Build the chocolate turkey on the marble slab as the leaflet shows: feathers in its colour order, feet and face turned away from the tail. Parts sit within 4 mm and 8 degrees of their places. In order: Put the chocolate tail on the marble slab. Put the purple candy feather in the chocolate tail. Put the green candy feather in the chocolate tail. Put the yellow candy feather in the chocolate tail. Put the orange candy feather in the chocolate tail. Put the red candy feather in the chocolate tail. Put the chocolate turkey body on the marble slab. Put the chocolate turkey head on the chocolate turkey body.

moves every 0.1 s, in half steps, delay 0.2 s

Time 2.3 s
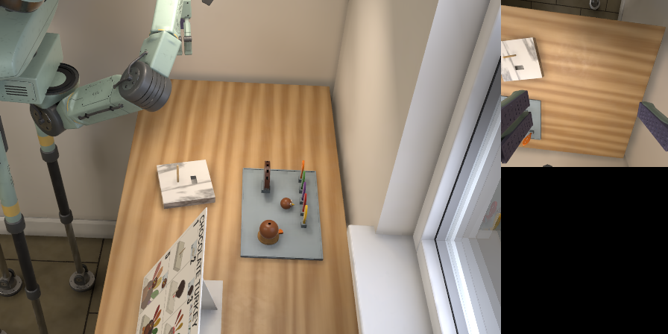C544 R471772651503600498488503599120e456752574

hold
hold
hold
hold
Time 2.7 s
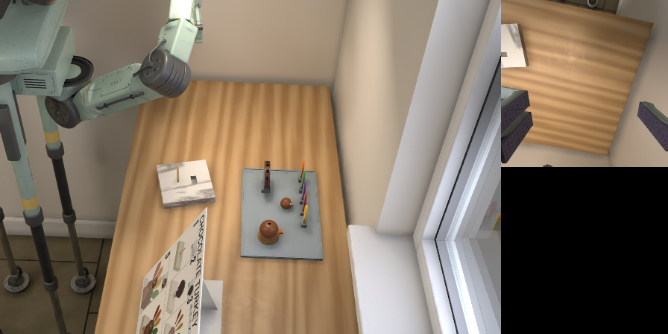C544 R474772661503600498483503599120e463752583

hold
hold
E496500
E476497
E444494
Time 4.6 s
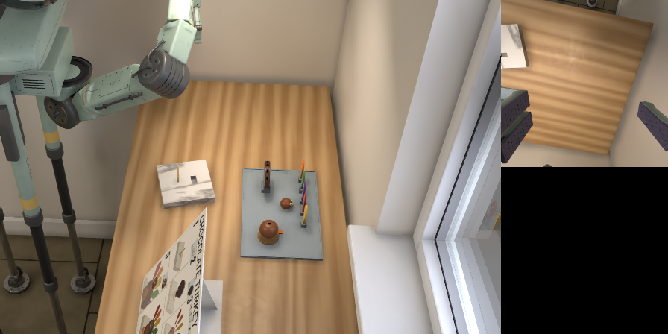C544 R474772661503600498483502599120e463752582

R504538483515518527460
R504540483514518531460
R504540483516518530460
R502536484516518530460
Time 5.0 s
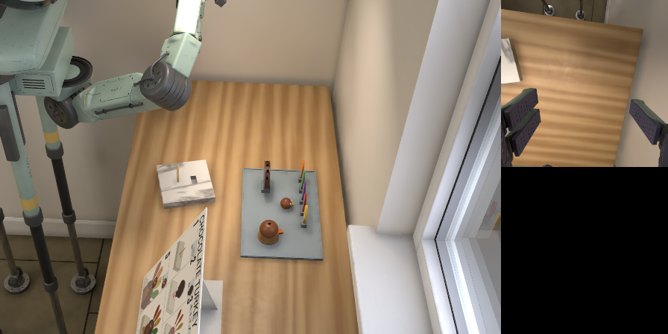C544 R474777658489599506492493600101e464759577

R503530486517520528460
R503524490516520526466
R502520493518520525500
R500518496520522524500
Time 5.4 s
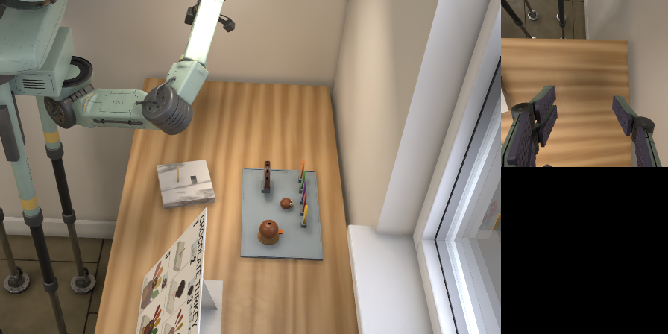C544 R475784655470593520509482598065e465770568

R502518495520524524500
R503514497518522525500
R506512498520522524500
R509506501519524522500
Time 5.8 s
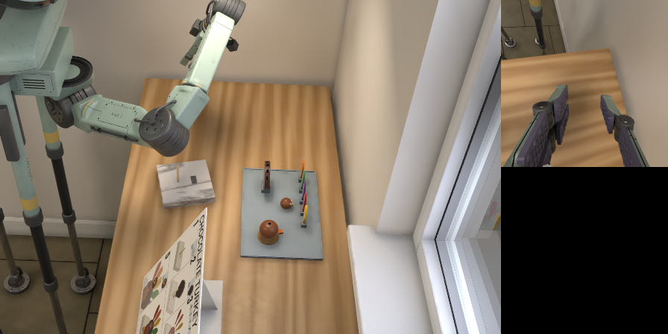C544 R475788654459583538528472592040e464780560

R511502500519524522500
R510500503519524522500
R511502502519524522500
R513500501519526522500e479556474
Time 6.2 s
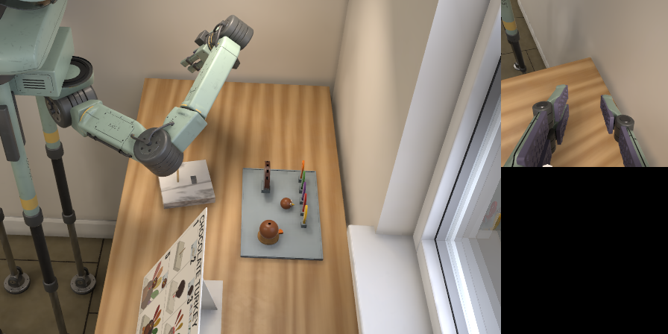C544 R477790654454571554545467583040e460790554

R518496502519528521500e478550476
R520494503519526521500e475544475
R522494502519526521500
R522492500519526521500
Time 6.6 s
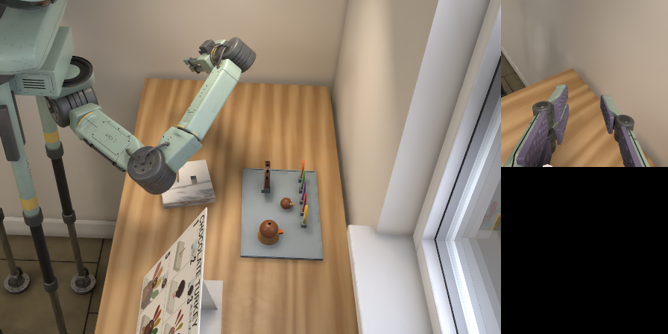C544 R480790654456553572567465566040e456800548

R522492500519528521500
R525490499519528521500
R530490499519528521500
R532490498517526521500
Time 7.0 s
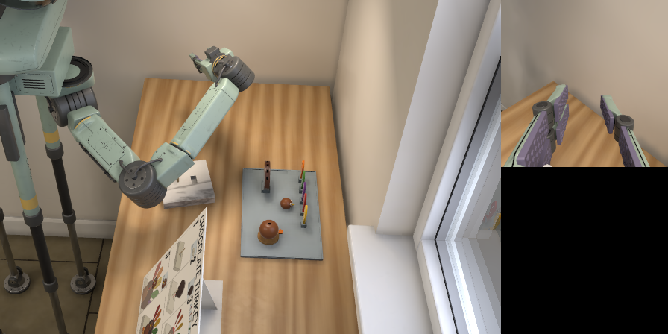C544 R484788654465537586582469547040e451808544

R530492499516524519500
R523492500512520515500
R514496499508514510500
R506498500504508505500
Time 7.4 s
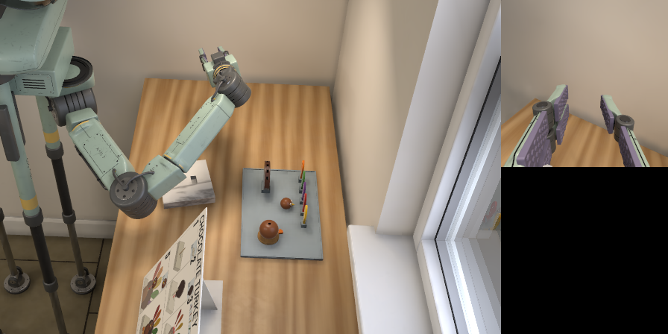C544 R490786654476523594593476530040e445814541

hold
hold
hold
R508498499504506505500
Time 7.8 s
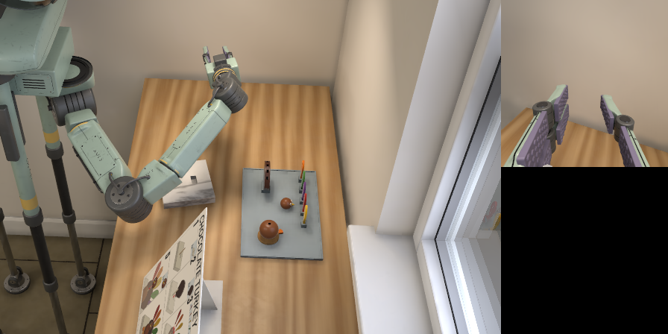C544 R492786654483516597596481520040e443816540

R518496497508512510500
R528494495513520516500
R535492495514526520500
R538492494515528522500
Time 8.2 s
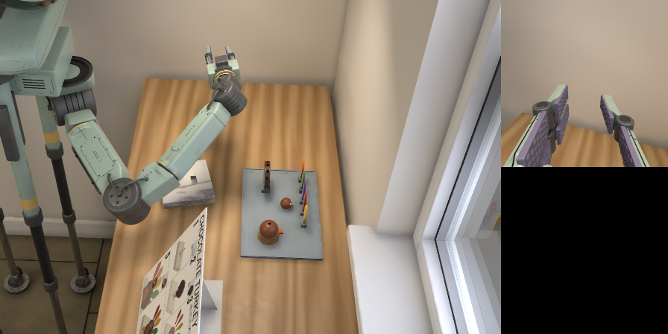C544 R495785654488512599598485514040e442817539

R539492491515528522500
R539494491516528524500
R539496491516528524500
R541496490516530524500
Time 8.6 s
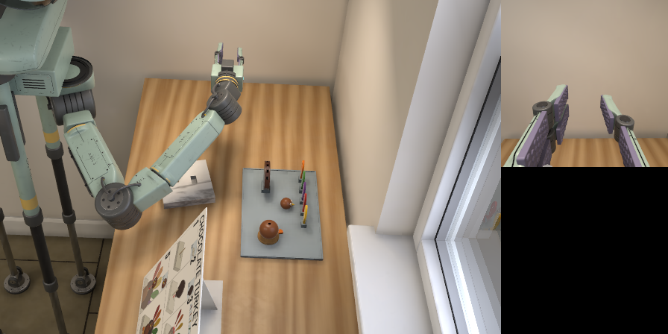C544 R503783652507501600600500493040e437819537

R539498491513530523500
R537500490513528523500
R537502490513528523500
R539504489514528525500
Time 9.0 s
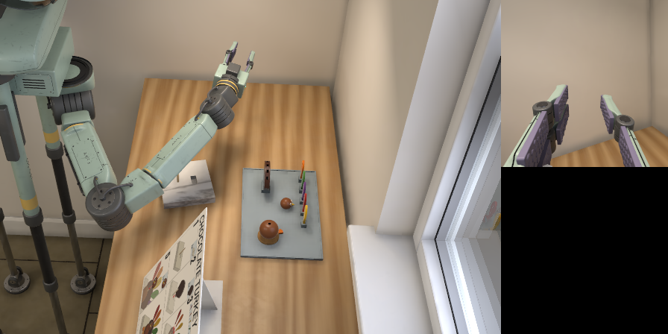C544 R511783651528494596595519474040e432817534

R537504490512528525500
R533506491512528525500
R533508491511528524500
R531508492511528524500
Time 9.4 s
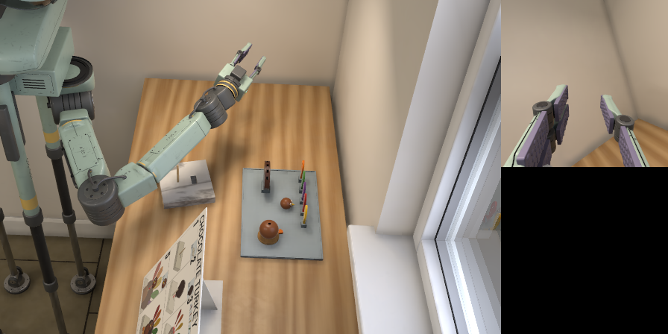C544 R519784648547492588583538459040e428808532

R531508492511530524500
R528512494509530524500e499420509
R523512493509530524500e506434515
R523512493509530524500
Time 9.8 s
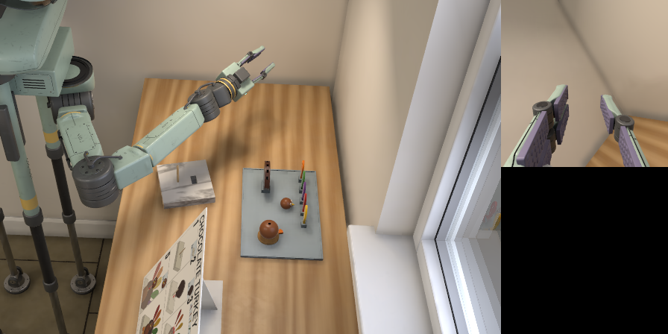C544 R525785647565494575565555448040e427793531

R519512495509530522500e514446518
R519512493508532521500e520462518
R516510492508532521500e526480518
R513508490507532519500e532492517
